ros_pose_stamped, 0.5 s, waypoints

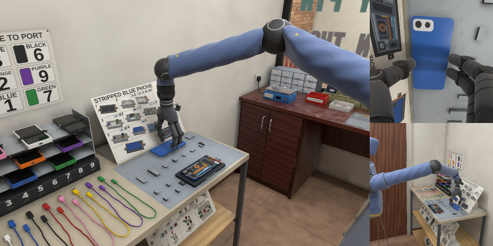R 952 -73 44, -1 0 -100, -99 -11 1, 60, tips 0 -42 177, 15 41 178, -15 40 178. Base. Camera 84 557 636, 69 -58 -42, -65 -76 -1
pose: {position: {x: 0.9522, y: -0.0728, z: 0.0439}, orientation: {x: 0.744, y: -0.669, z: -0.002, w: 0.005}}
gripper: {position: 0.0599}
thumb: {thumb_x: 0.0000, thumb_y: -0.0419, thumb_z: 0.1766}
index: {index_x: 0.0152, index_y: 0.0407, index_z: 0.1781}
middle: {middle_x: -0.0152, middle_y: 0.0402, middle_z: 0.1781}
base: {forward: 0.0000, left: 0.0000, turn_left: 0.000}

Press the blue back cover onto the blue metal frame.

pose: {position: {x: 0.9511, y: -0.0732, z: 0.0325}, orientation: {x: 0.744, y: -0.669, z: 0.001, w: 0.005}}
gripper: {position: 0.0601}
index: {index_x: 0.0152, index_y: 0.0411, index_z: 0.1782}
middle: {middle_x: -0.0152, middle_y: 0.0406, middle_z: 0.1782}
